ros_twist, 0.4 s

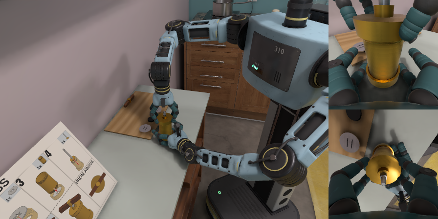R 438 -182 105, 0 1 -100, -94 34 0, 49, tips 19 -32 130, 19 33 131, -19 34 131, -19 -33 131. L 438 -183 32, 17 -97 -18, -98 -18 0, 95, tips 19 55 131, 19 -56 131, -19 -38 134, -19 38 133. Base. Camera 672 512 694, -26 -76 -60, -93 36 -6

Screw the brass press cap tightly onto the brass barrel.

right_twist: {linear: {x: 0.000, y: -0.001, z: 0.000}, angular: {x: -0.02, y: 0.01, z: -1.52}}
right_gripper: {position: 0.034}
right_thumb: {thumb_x: 0.000, thumb_y: 0.000, thumb_z: 0.000}
right_index: {index_x: 0.000, index_y: 0.000, index_z: 0.000}
right_middle: {middle_x: 0.000, middle_y: 0.000, middle_z: 0.000}
right_ring: {ring_x: 0.000, ring_y: 0.000, ring_z: 0.000}
left_twist: {linear: {x: 0.000, y: 0.000, z: 0.000}, angular: {x: 0.00, y: 0.00, z: 0.00}}
left_gripper: {position: 0.095}
left_thumb: {thumb_x: 0.000, thumb_y: 0.000, thumb_z: 0.000}
left_index: {index_x: 0.000, index_y: 0.000, index_z: 0.000}
left_middle: {middle_x: 0.000, middle_y: 0.000, middle_z: 0.000}
left_ring: {ring_x: 0.000, ring_y: 0.000, ring_z: 0.000}
cmd_vel: {linear: {x: 0.000, y: 0.000}, angular: {z: 0.000}}
